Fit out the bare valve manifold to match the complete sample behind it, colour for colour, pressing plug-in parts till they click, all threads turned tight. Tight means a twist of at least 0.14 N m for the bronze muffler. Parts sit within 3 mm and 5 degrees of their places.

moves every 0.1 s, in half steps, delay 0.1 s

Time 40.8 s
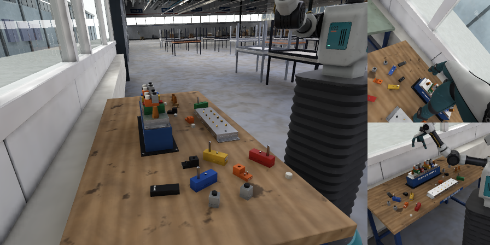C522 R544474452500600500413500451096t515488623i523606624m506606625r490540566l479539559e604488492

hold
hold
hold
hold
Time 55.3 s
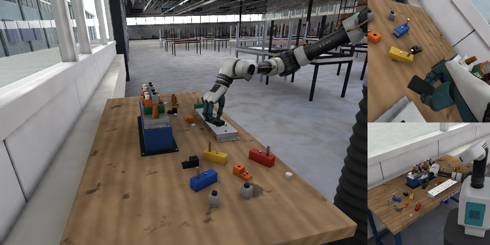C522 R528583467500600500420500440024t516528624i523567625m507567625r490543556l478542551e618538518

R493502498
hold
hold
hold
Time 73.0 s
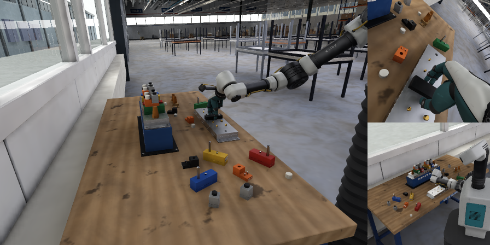C522 R534598518499600501480499598038t514520624i524573625m506573625r490541560l478540554e621548502

R503494498r500500502l500500502
Rr500500502l500500502
hold
Rt500510500i500490500m500490500r500499502
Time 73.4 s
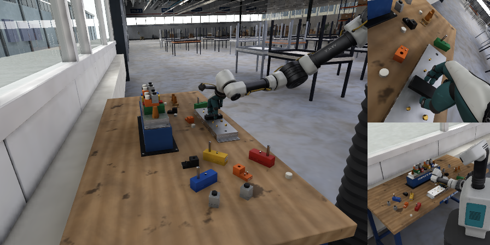C522 R534598518500600500479500598037t515521624i524573625m506573625r490541564l478539558e621548503

Rt501510498i499495499m500496499r500499500
Rt500503500i500497500m500497500r500500501
Rt501507498i499495499m500496499
Rt502524493i499486497m499487496r500501498l501500498
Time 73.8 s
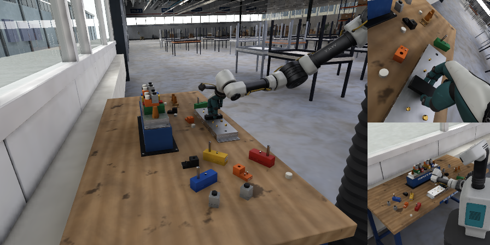C522 R534598518500600500479500598028t515526624i524569625m506569625r490540565l478539559e621548503

Rt505539483i497478493m499480492r500500497
R503500498t505542480i497477492m499479491l501500497
R504506499t506542479i497477491m499479490r500500497
R504512499r500500497l500500498
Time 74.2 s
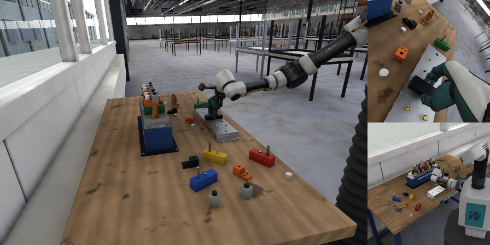C522 R534598518499600500479500598024t515528624i523567625m506567625r490540563l479539557e621548503

R504516499t505540480r500500497l500500498
R504522499t505538482i498479492m500481492r500500497l500501498
R504528499t505537483i498479493l500501498
R504528499t505537484i498481493m499482493r500501497l500501498
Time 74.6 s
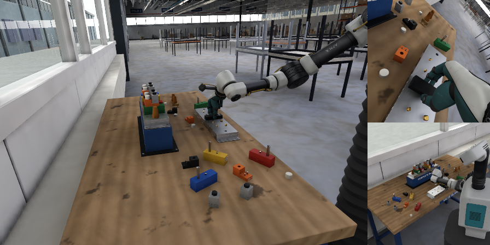C522 R534598518499600501479499598023t515528624i524566625m506566624r490540560l479540554e621548502

R503528498t504536485i497481494m498483494l500501498
R503522498t504535485i497482494m499484494l500501498
R503514498t504535486r499501499
R503506498t504534486l500501499
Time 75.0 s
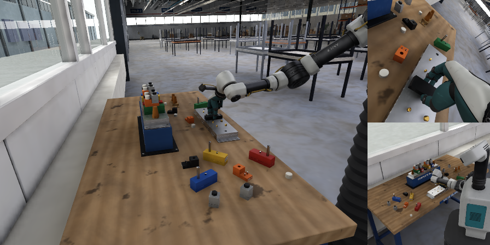C522 R534599518498600501480499598023t515528624i524566625m506566624r490541557l478541552e621548501

R503498498r499501499
R503496498
R503496498
R503496498500500500500t504533487i497483495m498485494r500501500
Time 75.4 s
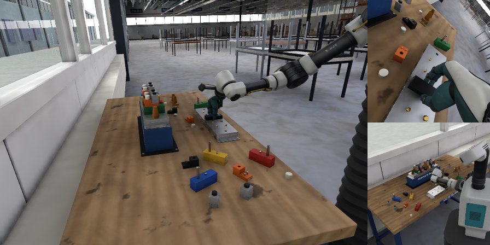C522 R534598518500600500480500598024t515527624i524566625m507566624r490542556l478542551e621548502

hold
R503496498
Rt503525492i499487496m500488496
Rt501508498i500495499m500496499
Rt500499500i500501500m500501500
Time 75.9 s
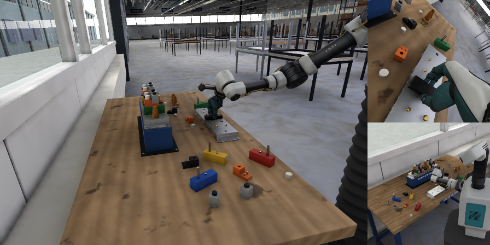C522 R534598518500600500480500598024t515527624i523566625m506567625r490543556l478542551e621548503

R503496500t500497500i500503500m500503500
R503494500500502500500t500496500i500505500m500505500
R503486500t500494500i500506500m500506500r500498503l500498503
R503476498500500500500t500496500i500503500m500503500r500499503l500499503
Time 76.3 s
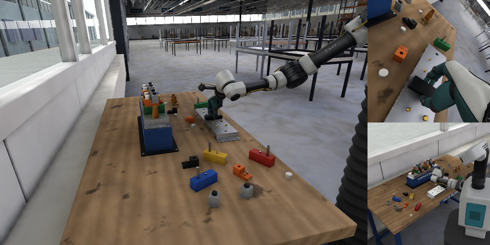C522 R534598518500600500480500598031t515524624i523570626m506570625r490543556l478542551e621548503

R503470498t500498500r500498506l501498505
R502472499t500501500m500499500r500500504l501499502
R502482499i500499500l500500502
Rr500500502l501499503
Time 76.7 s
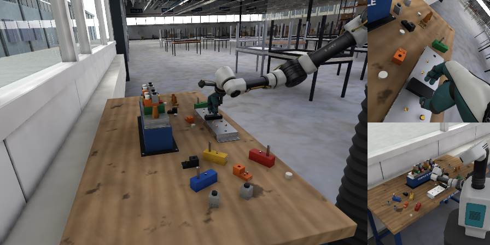C522 R534594518500600500480500598037t515520624i523573626m506573625r490541562l478540555e621547504

Rr500500502
Rr500500502l501499503
R504496499r500500502
hold
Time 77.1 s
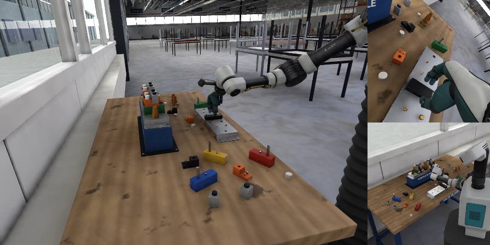C522 R534593518500600500480500598036t515521624i523572626m506572625r490541565l479539559e621546504

Rr500499501
R501490492500498500500t500488500i500512500m500512500
R499478476500494500500t500476500i500524500m500524500
R496470448500488500500t501471500i500528500m500530500
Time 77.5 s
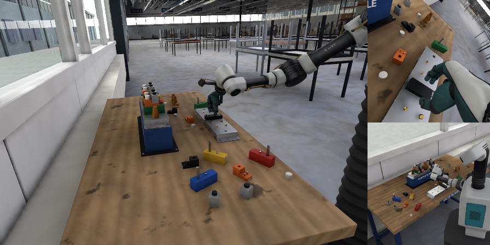C522 R534592517500600500479500598048t515516624i524579626m506579625r490540566l479539559e621546504

R493468420500480500500t500478499
R491470397500474500500i500510498
R490474386500472500500i500503499
R489478381500470500500
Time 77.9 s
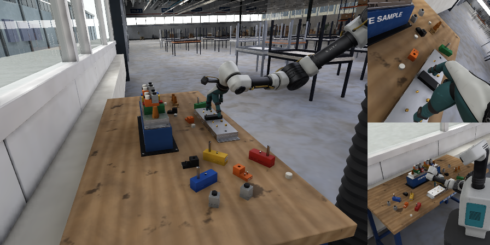C522 R533588503500600500468500595096t515490624i524602626m506604625r490540566l479539559e620549498

R487480378500470500500
R487482378500470500500
R488484379500470500500
R489486381500470500500
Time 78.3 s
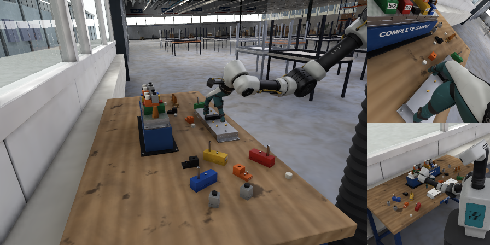C522 R529584477500600500447500585096t515489623i524605625m506605625r490540566l479539559e619552481

R489488381498470501500
R489490381498470501500
R490492378498468501500
R491498383500470500500
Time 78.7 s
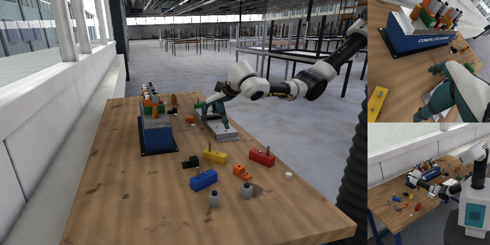C522 R527582453500600500430500572096t515489623i524605625m506605625r490540566l479539559e619551464

R491504390500472500500
R493510413500478500500
R496518441500484503500
R500518470500492503500
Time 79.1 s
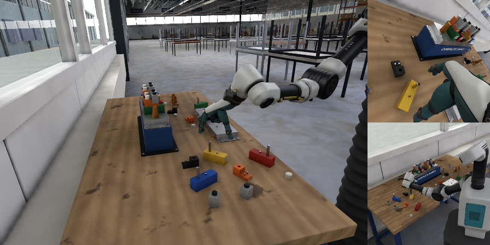C522 R524584432501600501419501558096t515489623i524605625m506605625r490540566l479539559e619545449

hold
hold
hold
hold
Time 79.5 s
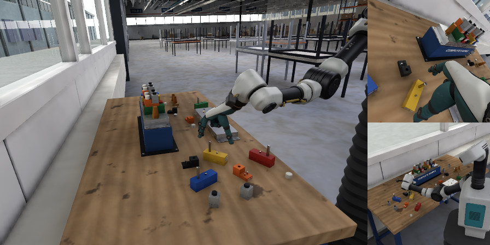C522 R524586430500600500417500557096t515489623i524605625m506605625r490540566l479539559e619545447

R503510500
R503524500
R506542501500498500500
R506548501
R506552501
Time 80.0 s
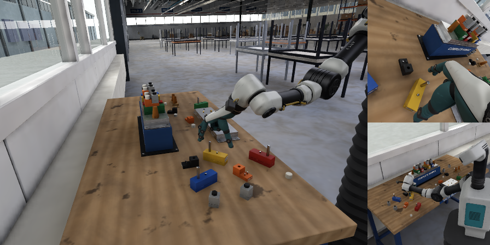C522 R524591430500600500417500556096t515489623i524605625m506605625r490540566l479539559e620546447

R504548499
R503536498
R503526498
R503510500
